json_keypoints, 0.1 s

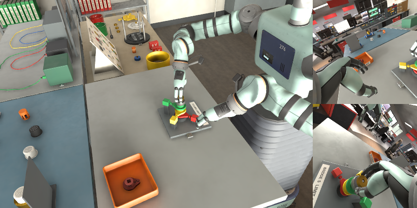R 474 -43 126, -1 -2 -100, 56 83 -2, 32, tips 13 17 104, 20 62 105, 5 62 105. L 463 184 190, 3 -39 -92, -100 -9 0, 48, tips 13 -8 105, 20 -70 106, 5 -70 106. Base. Camera 736 682 754, -16 -74 -65, -96 27 -7
{"right": {"points": [475.8, -41.1, 246.3, 459.5, -64.9, 126.9, 489.0, -21.6, 125.7], "thumb": [12.9, 17.1, 104.5], "index": [20.1, 62.4, 105.2], "middle": [5.2, 61.9, 105.1]}, "left": {"points": [458.7, 231.0, 300.8, 428.7, 181.2, 190.4, 496.9, 187.3, 190.3], "thumb": [12.8, -8.5, 104.7], "index": [20.3, -69.5, 105.8], "middle": [4.9, -69.6, 105.6]}, "base": [0.0, 0.0, 0.000]}

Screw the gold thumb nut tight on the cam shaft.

{"right": {"points": [476.1, -43.4, 246.8, 473.7, -70.7, 127.0, 478.5, -17.4, 126.6], "thumb": [12.9, 16.8, 104.5], "index": [19.9, 62.8, 105.2], "middle": [5.2, 61.3, 105.0]}, "left": {"points": [459.2, 231.1, 300.5, 429.1, 181.3, 190.2, 497.4, 187.4, 190.1], "thumb": [12.8, -8.7, 104.7], "index": [20.3, -69.7, 105.8], "middle": [4.9, -69.0, 105.6]}, "base": [-0.1, -0.1, 0.000]}
